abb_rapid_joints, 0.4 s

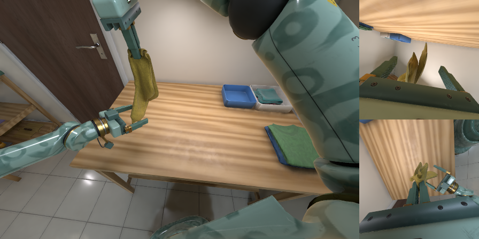R joints 127 -1 -88 53 -132 140 115, 561 -16 378, 10 -11 -99, -91 40 -14, 5. L joints 82 48 -95 107 -121 1 -167, 561 46 146, 46 -85 -25, 88 48 0, 108. Torso joints 256. Base. Head -17 49. Camera 176 -23 508, 63 -19 -75, -29 -96 0
T_ROB_R: MoveAbsJ [127.1,-1.0,-87.8,52.8,-132.2,139.7,114.9], vmax, fine, tool0;
T_ROB_R: g_MoveTo 5.4;
T_ROB_L: MoveAbsJ [82.2,47.7,-94.6,106.6,-120.8,1.0,-167.4], vmax, fine, tool0;
T_ROB_L: g_MoveTo 107.9;
Set_torso [256.4];
Set_base [0.0,0.0,0.0];
Set_head [-17.2,48.7];

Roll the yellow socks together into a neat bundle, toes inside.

T_ROB_R: MoveAbsJ [127.2,-1.5,-87.6,52.6,-132.1,139.8,115.2], vmax, fine, tool0;
T_ROB_R: g_MoveTo 0.0;
T_ROB_L: MoveAbsJ [82.2,47.8,-94.6,106.6,-120.8,1.0,-167.4], vmax, fine, tool0;
Set_head [-17.3,48.7];
